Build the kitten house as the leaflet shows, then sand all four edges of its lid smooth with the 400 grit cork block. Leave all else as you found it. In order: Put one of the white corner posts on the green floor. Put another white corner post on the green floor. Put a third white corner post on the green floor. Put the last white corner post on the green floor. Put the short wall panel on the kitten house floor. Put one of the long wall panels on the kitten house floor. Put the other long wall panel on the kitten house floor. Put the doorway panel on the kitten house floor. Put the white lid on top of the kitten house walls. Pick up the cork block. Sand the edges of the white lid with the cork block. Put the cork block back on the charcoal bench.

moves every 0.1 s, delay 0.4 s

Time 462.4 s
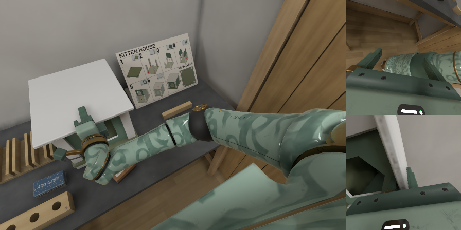C552 R426606338448499585501400500019e522589313 L416686204521562576591460507110e432588141 E470551

hold
hold
hold
R502501498
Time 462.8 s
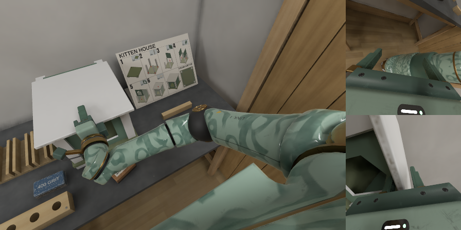C551 R426607339449501586500400501036e521589313 L416686204521562576591460507110e432588141 E470551

R505500492
R509498485
R511497481
R511498481
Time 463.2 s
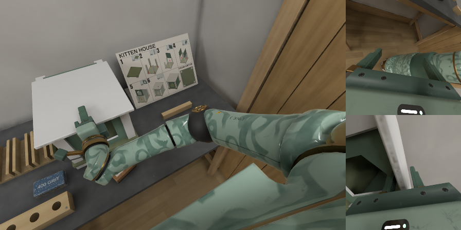C551 R426608339449500586500400501036e522589312 L416686204521562576591460507110e432588141 E470551

R511498482
R510498484
R506499490
hold
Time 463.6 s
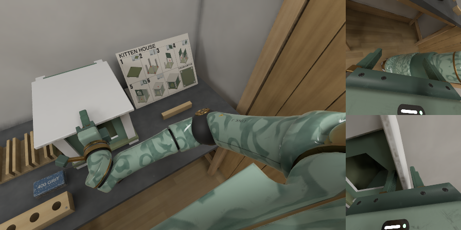C551 R430607333448501586500400501036e524592311 L416686204521562576591460507110e432588141 E470551

hold
R500499500500500500464
hold
hold
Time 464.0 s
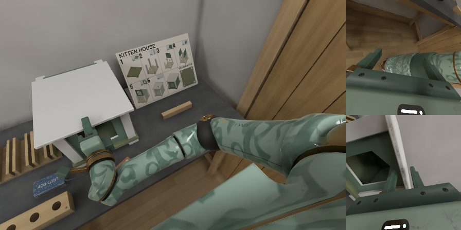C551 R434607327449500586500400501036e527595310 L416686204521562576591460507110e432588141 E470551

hold
hold
hold
R500498501
